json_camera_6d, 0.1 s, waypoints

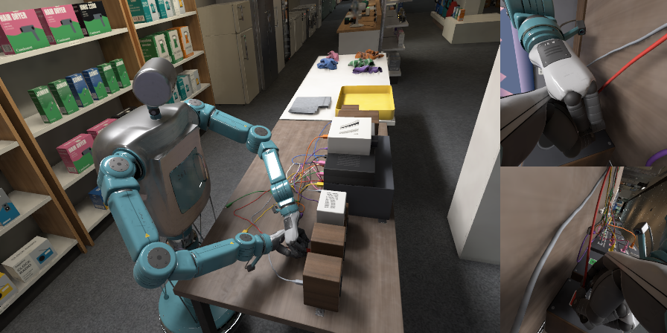R 183 286 1003, 91 41 -4, 27 -54 80, 0, tips 18 35 107, 19 54 108, 6 44 74. L 196 289 995, 67 72 17, 37 -53 77, 1, tips 19 -35 107, 19 -57 109, 6 -45 63. Base. Camera 830, -12 -84 -52
{"right": {"position": [0.183, 0.286, 1.003], "rotation": [-0.305, 0.739, 0.601, 0.270, -0.538, 0.798], "gripper": 0.000, "thumb": [0.018, 0.035, 0.107], "index": [0.019, 0.054, 0.108], "middle": [0.006, 0.044, 0.074]}, "left": {"position": [0.196, 0.289, 0.995], "rotation": [-0.640, 0.452, 0.621, 0.371, -0.526, 0.766], "gripper": 0.001, "thumb": [0.019, -0.035, 0.107], "index": [0.019, -0.057, 0.109], "middle": [0.006, -0.045, 0.063]}, "base": [0.000, 0.000, 0.000]}

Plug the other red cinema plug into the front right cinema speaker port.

{"right": {"position": [0.189, 0.287, 1.000], "rotation": [-0.315, 0.736, 0.599, 0.275, -0.533, 0.800], "gripper": 0.000, "thumb": [0.021, 0.059, 0.089], "index": [0.024, 0.031, 0.089], "middle": [0.006, 0.044, 0.072]}, "left": {"position": [0.199, 0.290, 0.994], "rotation": [-0.637, 0.456, 0.622, 0.372, -0.524, 0.766], "gripper": 0.000, "thumb": [0.021, -0.061, 0.087], "index": [0.025, -0.031, 0.087], "middle": [0.006, -0.045, 0.063]}, "base": [0.000, 0.000, 0.000]}
